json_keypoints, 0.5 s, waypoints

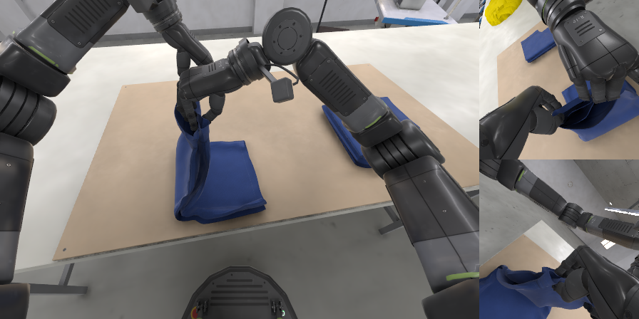R 428 94 217, 3 35 -94, -16 93 34, 0, tips 13 33 123, 21 46 124, 3 46 125, -13 47 121, -28 49 109. L 540 116 215, -14 26 -95, -16 95 28, 0, tips 16 -49 121, 21 -60 125, 4 -58 124, -13 -57 121, -27 -59 110. Base. Head 0 45. Camera 143 1 471, 60 0 -80, 0 -100 0
{"right": {"points": [425.0, 53.0, 329.7, 429.9, 85.2, 213.7, 426.8, 103.8, 220.5], "thumb": [13.0, 32.9, 123.2], "index": [21.0, 46.0, 124.2], "middle": [3.2, 46.3, 125.4], "ring": [-12.9, 46.9, 121.4], "little": [-27.6, 48.8, 109.3]}, "left": {"points": [557.1, 84.5, 330.0, 538.6, 125.3, 218.2, 541.8, 106.4, 212.5], "thumb": [15.7, -49.1, 121.1], "index": [20.5, -60.4, 125.1], "middle": [3.8, -58.2, 123.5], "ring": [-12.6, -56.6, 121.5], "little": [-27.3, -58.7, 109.5]}, "base": [0.0, 0.0, 0.000], "head": [-0.002, 0.784]}

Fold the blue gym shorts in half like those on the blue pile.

{"right": {"points": [433.6, 3.4, 319.6, 437.2, 43.4, 206.0, 434.2, 61.5, 214.1], "thumb": [18.3, 62.8, 110.3], "index": [18.6, 30.5, 116.0], "middle": [4.9, 38.4, 120.3], "ring": [-12.8, 46.7, 121.3], "little": [-27.7, 49.0, 109.3]}, "left": {"points": [565.1, 35.1, 320.5, 545.9, 83.0, 211.7, 549.0, 64.4, 204.8], "thumb": [18.9, -70.0, 109.3], "index": [20.0, -44.7, 119.3], "middle": [4.1, -53.9, 121.7], "ring": [-12.5, -57.3, 121.7], "little": [-27.6, -59.4, 109.5]}}
